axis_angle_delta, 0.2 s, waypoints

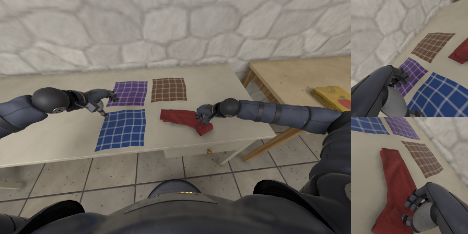R 465 -182 846, -5 -3 -100, 88 48 -5, 14, tips 15 33 124, 21 62 125, 4 62 125, -12 61 122, -27 64 110. L 497 262 972, 13 -5 -99, -93 34 -14, 69, tips 15 -4 124, 21 -89 125, 4 -89 125, -12 -89 122, -27 -90 109. Base. Head -5 55. Camera 122 -6 1393, 57 -5 -82, -9 -100 0

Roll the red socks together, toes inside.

right position: 0.5 0.2 -0.4; rotation: -0.53 0.85 0.00 2.5; gripper: 0.7; thumb: 0.0 0.1 0.0; index: 0.0 -0.1 0.0; middle: 0.0 -0.1 0.0; ring: 0.0 -0.4 0.0; little: 0.0 -0.4 0.0
left position: 0.0 0.0 0.0; gripper: 7.0; thumb: 0.0 0.0 0.0; index: 0.0 0.0 0.0; middle: 0.0 0.0 0.0; ring: 0.0 0.0 0.0; little: 0.0 -0.1 0.0
base: 0.0 0.0 0.0
